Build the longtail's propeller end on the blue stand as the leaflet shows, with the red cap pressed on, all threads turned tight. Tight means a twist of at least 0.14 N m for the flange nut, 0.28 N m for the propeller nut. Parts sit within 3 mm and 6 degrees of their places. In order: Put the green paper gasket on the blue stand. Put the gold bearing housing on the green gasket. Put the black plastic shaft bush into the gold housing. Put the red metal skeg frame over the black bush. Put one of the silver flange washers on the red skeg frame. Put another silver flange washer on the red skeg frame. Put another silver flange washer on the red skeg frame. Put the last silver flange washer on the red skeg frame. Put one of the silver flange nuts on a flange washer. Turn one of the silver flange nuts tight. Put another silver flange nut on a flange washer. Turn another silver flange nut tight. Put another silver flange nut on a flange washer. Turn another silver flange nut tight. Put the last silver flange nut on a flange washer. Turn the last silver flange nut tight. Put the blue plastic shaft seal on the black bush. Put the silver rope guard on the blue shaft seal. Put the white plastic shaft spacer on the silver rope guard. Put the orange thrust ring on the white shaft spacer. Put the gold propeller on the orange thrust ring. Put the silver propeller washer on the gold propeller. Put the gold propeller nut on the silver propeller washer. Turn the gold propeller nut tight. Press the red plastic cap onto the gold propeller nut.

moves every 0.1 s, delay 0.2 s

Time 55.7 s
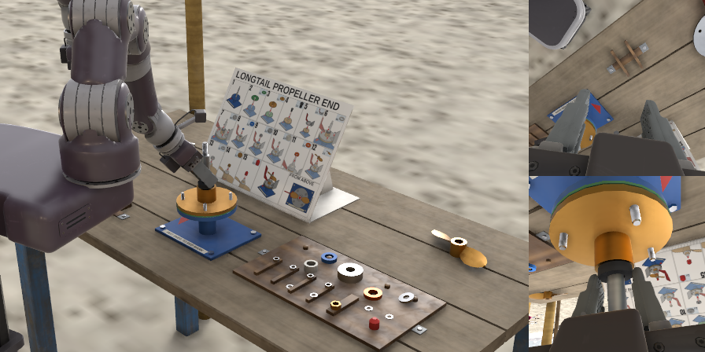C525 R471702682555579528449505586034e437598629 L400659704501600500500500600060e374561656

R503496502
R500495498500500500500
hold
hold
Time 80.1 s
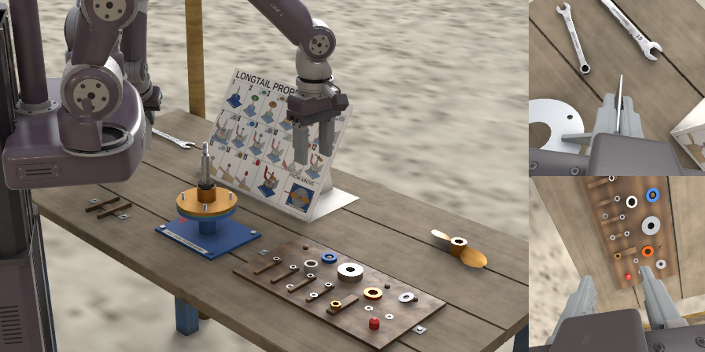C525 R525659616500600500578500563052e471558607 L424701781506577564600500491007e423590754

L497499500510495501500
L498500500510494501500
L497500500510493501500
L497501499510492502500
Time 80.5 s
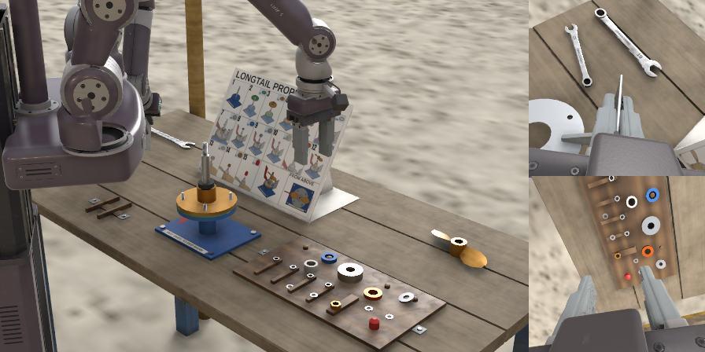C525 R525659616500600500578500563052e471558607 L423701782502565576600500497007e427598753

L498502499510490502500
L498502499510489502500
L498502499509489502500
L497503499508488503500
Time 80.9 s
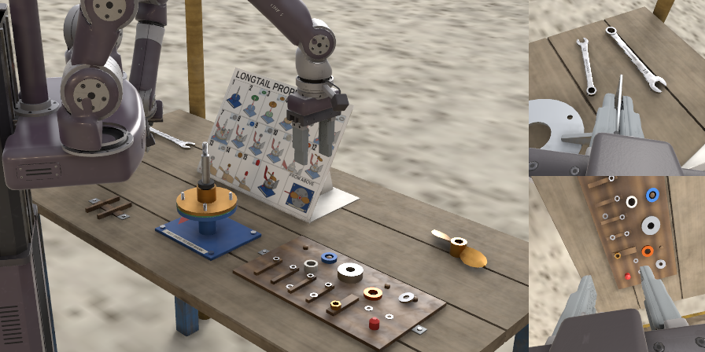C525 R525659616500600500578500563052e471558607 L423703782489552585599500513007e437607750

L497504499508487503500
L498504499507487503500
L498504499507486503500
L498504499506485504500
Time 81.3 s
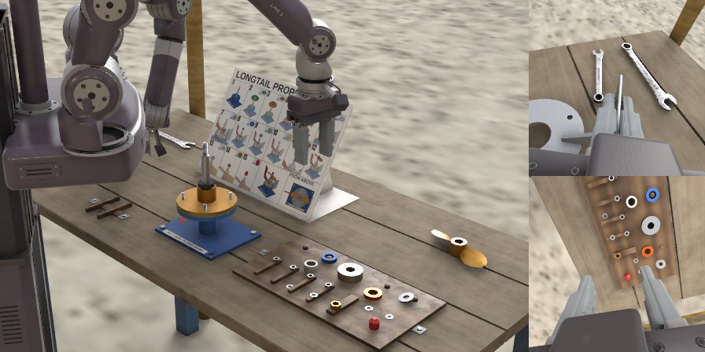C525 R525659616500600500578500563052e471558607 L422705783474542587596500529007e448615745

L498504499505484504500
L499503498504485503500
L499502498503486503500
L498502498503488503500
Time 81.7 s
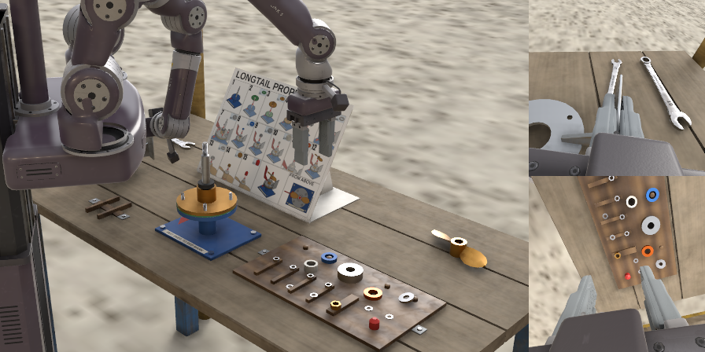C525 R525659616500600500578500563052e471558607 L421707783452533581586501551007e455621741

L498501498502492502500
L499500498501495501500
hold
hold
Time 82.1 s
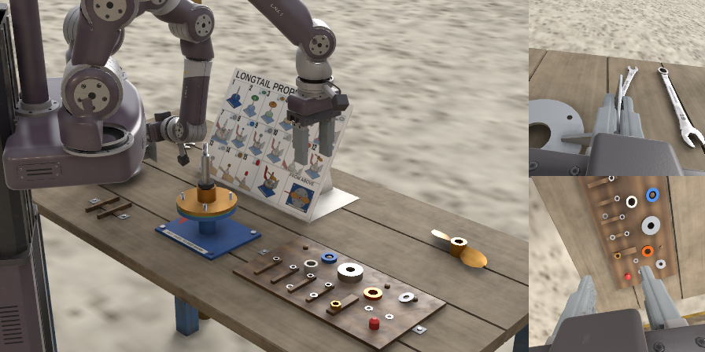C525 R525659616500600500578500563052e471558607 L421709782439529574577500564007e458623740

hold
hold
L499498500
hold
L499498500
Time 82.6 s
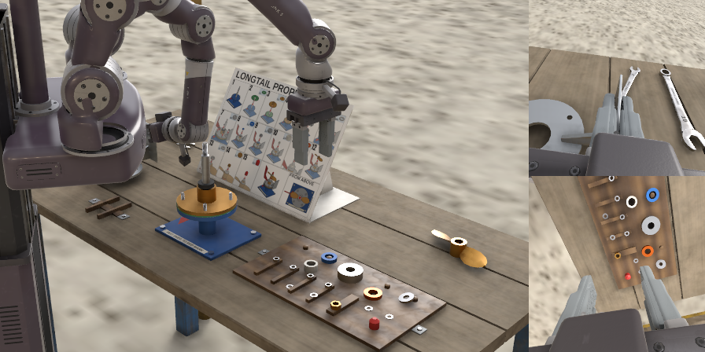C525 R525659616500600500578500563052e471558607 L421709782438529573576500565007e458624741

hold
hold
L499502498
L499507498
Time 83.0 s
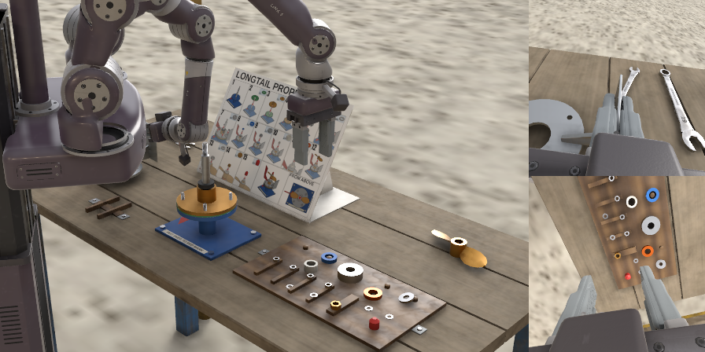C525 R525659616500600500578500563052e471558607 L421709783438529573576499565007e458624741

L499508499
L499506499
L499504499
L499503499
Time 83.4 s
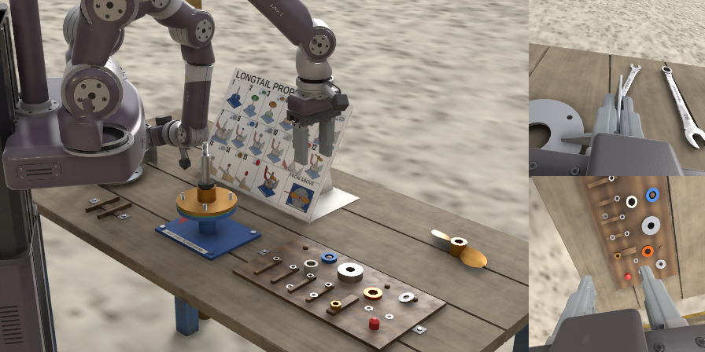C525 R525659616500600500578500563052e471558607 L421712783438529573576499565007e457627741

L499501498
L499500498
hold
hold
L498500499500499499523
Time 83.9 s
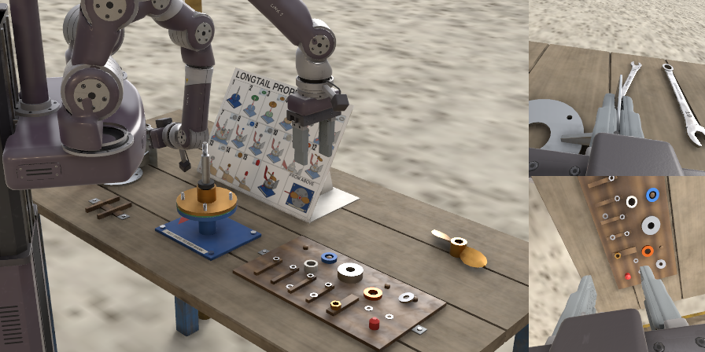C525 R525659616500600500578500563052e471558607 L421713783438529573576500564007e457628741

L498499499
hold
L500498499
hold
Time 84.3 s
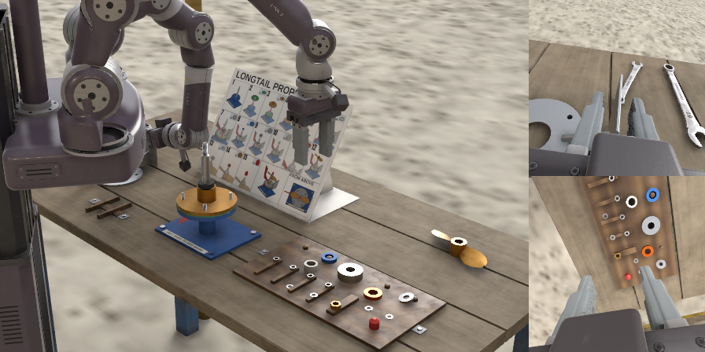C525 R525659616500600500578500563052e471558607 L421713782438530573576499565030e457628741

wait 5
L499500499
hold
hold
hold
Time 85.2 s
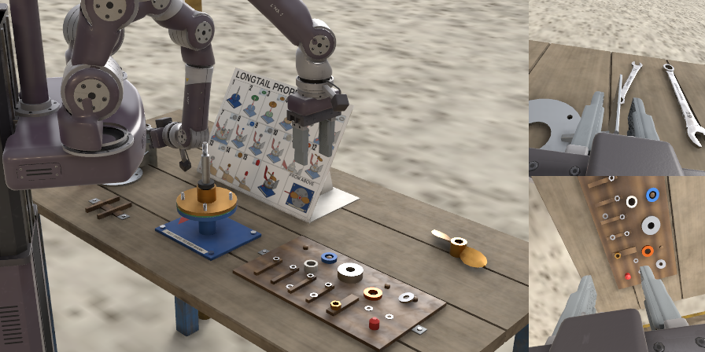C525 R525659616500600500578500563052e471558607 L421713782438530573576499565030e457628741

L500486499
L500473499500501500500
L501470500499506495500
L502475501497512490500
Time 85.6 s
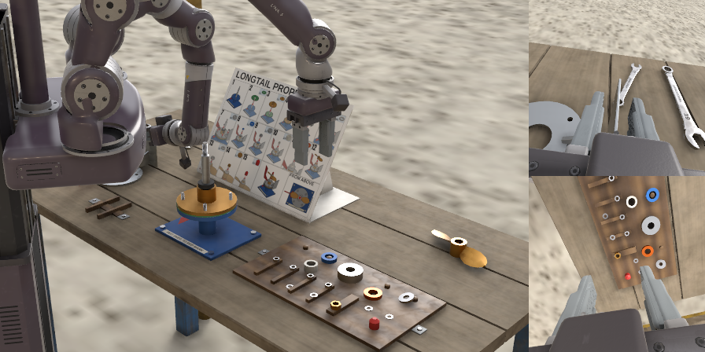C525 R525659616500600500578500563052e471558607 L422707782440530574577499564030e458622741

L503483502493519486500
L505490501489523483500
L506493499486524482500
L507494498484524483500
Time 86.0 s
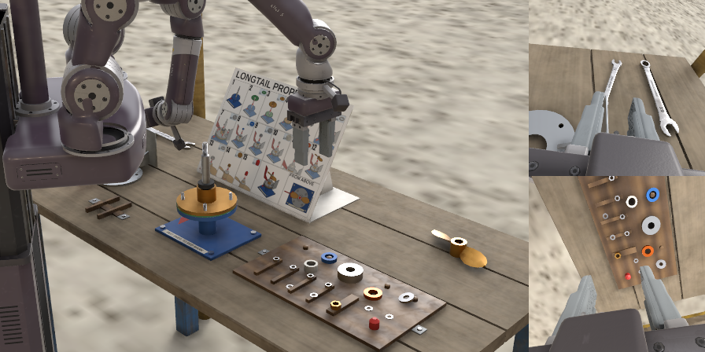C525 R525659616500600500578500563052e471558607 L423700783466547581589489544030e449606743

L507494497482525486500
L507493496479523488500
L503491496476511489500
L499490495473498491500
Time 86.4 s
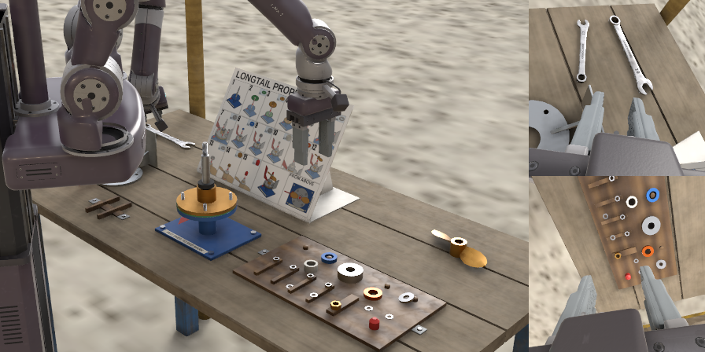C525 R525659616500600500578500563052e471558607 L426697782507574567596476516030e426589749

L497496495471488494500
L497504495471484497500
L497511495471482498500
Re500501500 L497513495472482499500e502504520
